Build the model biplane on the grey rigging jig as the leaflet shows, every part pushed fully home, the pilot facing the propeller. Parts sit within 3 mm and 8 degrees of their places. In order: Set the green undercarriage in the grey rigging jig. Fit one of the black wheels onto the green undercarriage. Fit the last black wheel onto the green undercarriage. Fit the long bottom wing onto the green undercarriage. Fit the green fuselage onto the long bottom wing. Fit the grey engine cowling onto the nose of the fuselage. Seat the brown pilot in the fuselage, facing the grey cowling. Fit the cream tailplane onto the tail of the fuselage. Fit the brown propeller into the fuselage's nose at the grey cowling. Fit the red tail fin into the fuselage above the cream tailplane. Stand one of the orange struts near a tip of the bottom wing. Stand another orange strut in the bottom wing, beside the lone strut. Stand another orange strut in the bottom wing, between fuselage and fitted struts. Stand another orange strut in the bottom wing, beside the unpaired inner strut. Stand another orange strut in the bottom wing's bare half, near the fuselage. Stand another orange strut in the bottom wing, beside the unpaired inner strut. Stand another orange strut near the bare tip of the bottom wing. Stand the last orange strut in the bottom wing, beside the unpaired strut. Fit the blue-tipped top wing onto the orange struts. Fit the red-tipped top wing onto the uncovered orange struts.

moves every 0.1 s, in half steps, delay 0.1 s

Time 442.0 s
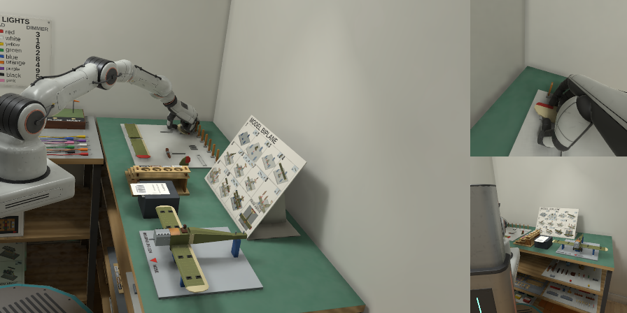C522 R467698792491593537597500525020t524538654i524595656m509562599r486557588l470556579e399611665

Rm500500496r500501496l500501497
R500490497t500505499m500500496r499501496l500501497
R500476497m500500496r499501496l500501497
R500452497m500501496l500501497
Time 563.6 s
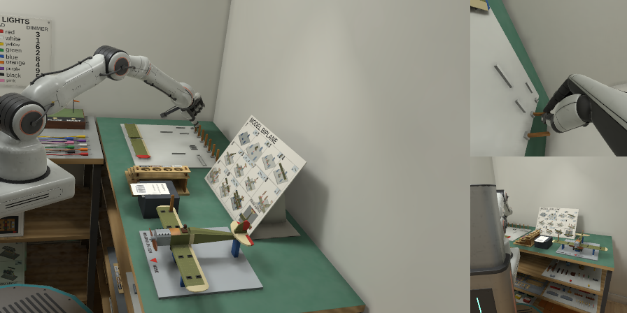C522 R484684784548579537468476592000t521557676i524578678m509563591r486559581l469559573e411597653

hold
hold
R500484497
R500468497
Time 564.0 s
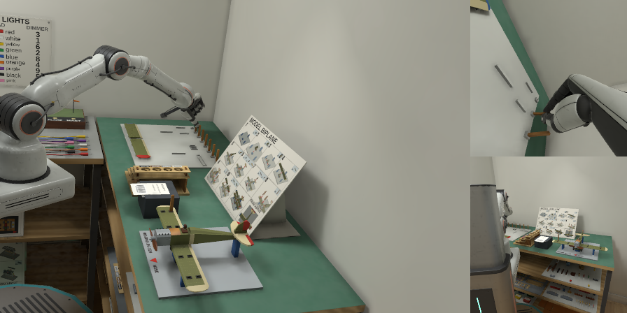C522 R484684783548579537468476592000t522557676i524578678m509564589r485560580l469560572e411597653

R500442497
R499424496
R497402489499502504500
R497396475496504507500
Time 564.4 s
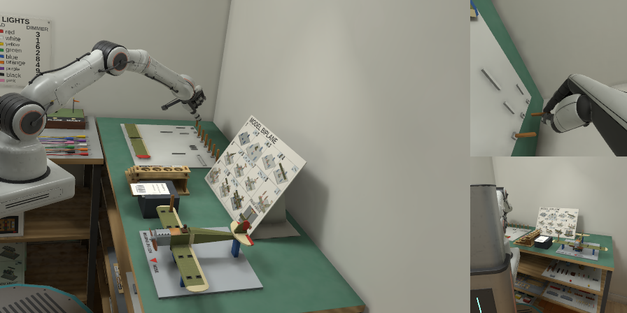C522 R484670783548579537468476592000t521557676i524578678m509564589r485560580l469560572e409589650

R500418443491508517500t504516494r500501499
R500448415487514527500
R502474400486516534500
R500490395484516535500
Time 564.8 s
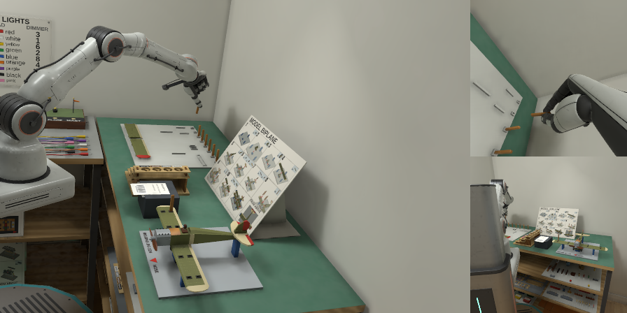C522 R483655770539587529478478595000t521557676i524577678m509564589r486561579l469560572e407576641

R500500393483518534500
R500498395483518534500
R500498395482520533500
R500498398480520531500
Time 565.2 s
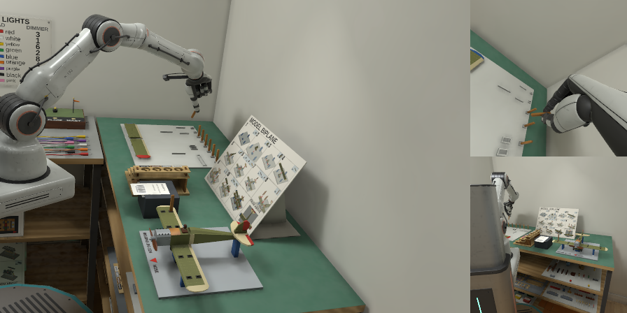C522 R483655747519597516496484599000t521557676i524577678m509564589r486561579l469560572e407568631

R499500400480522531500
R500500404479524530500
R499500408479524527500
R499500411479526524500
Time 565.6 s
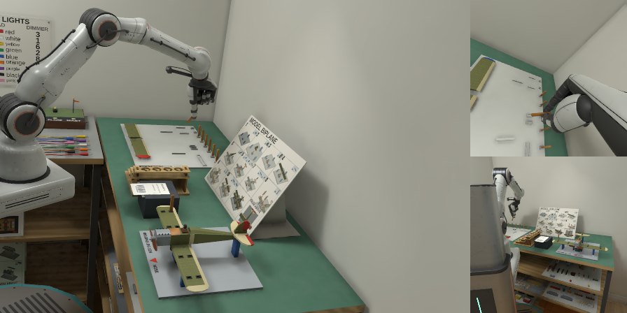C522 R482655725499600501515499599000t521557676i524577678m509564589r486561579l469560572e407564624

R499500414477526523500t505516495
R500500415476528521500
R499502417476528521500
R499502417477528520500
